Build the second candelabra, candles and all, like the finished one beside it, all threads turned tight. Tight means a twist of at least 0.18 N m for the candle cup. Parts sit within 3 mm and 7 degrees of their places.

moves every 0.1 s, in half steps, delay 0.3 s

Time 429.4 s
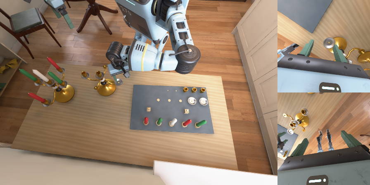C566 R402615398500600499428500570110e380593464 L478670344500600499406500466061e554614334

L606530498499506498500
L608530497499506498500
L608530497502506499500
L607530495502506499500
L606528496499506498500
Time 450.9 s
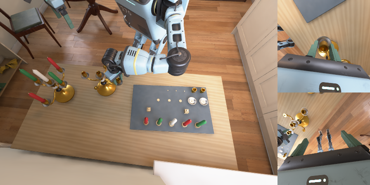C566 R402615398500600499428500570110e380592464 L465680345500600500445501417037e540618333

L500500500500546500480
L500500500499592498500e497494499
L500502500499608498500
L500502500499608498500
L500502500499608498500
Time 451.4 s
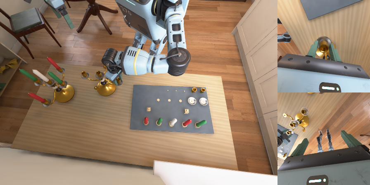C566 R402615398500600499428500570110e380592464 L465680345500600500438500422032e540618333

L500502500499610498500e498492501
L500502500499610496500
L500502500499608496500
L500502500499608496500
L500502500499608496500e496494500
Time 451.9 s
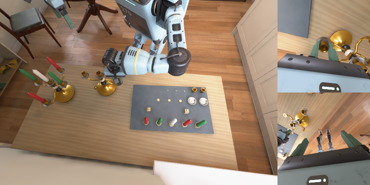C566 R402615398500600499428500570110e380593463 L465680345499600500401499511028e540617333

L500502500499610496500
L500502500499610496500
L500502500499608496500
L500502500496608495500e496494500
L500502500497610497500
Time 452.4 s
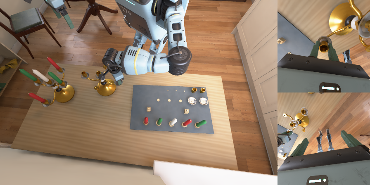C566 R402615397500600499428500570110e380593463 L465680345499600500458499591028e541616333

L500502500497610497500
L500502500497608497500e496496500
L500502500497608497500
L500502500497610499500
L500502500499610498500e500496500
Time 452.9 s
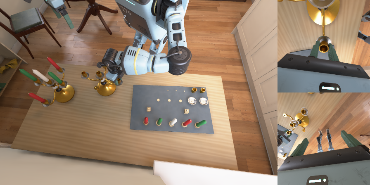C566 R402615397500600499428500570110e380593464 L465680345499600501563500578028e540615333

L500502500499608498500
L500502500499608498500
L500502500499610498500
L500502500499610498500e496494500
L500502500499608496500
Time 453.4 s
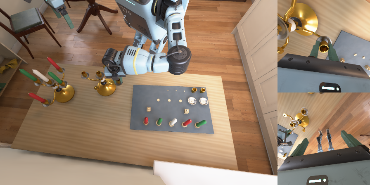C566 R402615398500600499428500570110e380592464 L465680345500600500600501498028e540615333

L500502500499608496500
L500502500499610496500
L500502500499602496500e496494500
L500502500499564496500
hold
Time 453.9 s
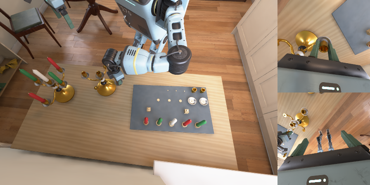C566 R402615398500600499428500570110e380593463 L465680345499600501550501414028e540614333

hold
hold
L500502500498454501510
L500502500498408501509
L500500500498390501500e498500501
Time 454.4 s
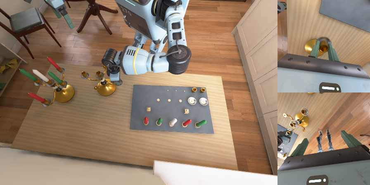C566 R402615397500600499428500570110e380593463 L465680345500600501504501400028e540614333

L500498500498388501500
L500500500501388502500
L500502500501390502500e500500500
L499500498499390503500
L500498500499390503500
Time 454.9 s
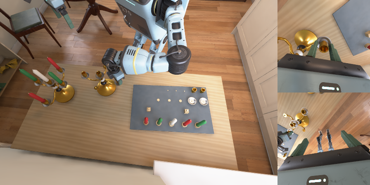C566 R402615398500600499428500570110e380593463 L465681345500600500578500437037e540615333

L502500499501390502500e500502500
L500500500501390502500
L498500501501388502500
L500502500501388502500e500500500
L500500500501390502500
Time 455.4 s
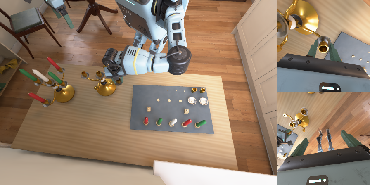C566 R402615398500600499428500570110e380593464 L465681345500600500597500524037e540615333

L500498500501390502500
L500500500501390502500e500502500
L500500500500390500500
L500500500500390500500
L500500500501390502500e500500500
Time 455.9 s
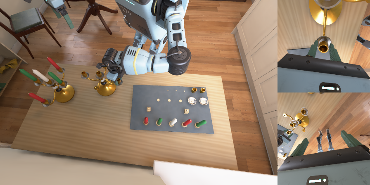C566 R402615398500600499428500570110e380593464 L465681345499600500518500598037e540616333

L500502500499388503500
L500500500499388503500
L500500500501390502500e500502500
L500500500501390502500
L500500500501390502500
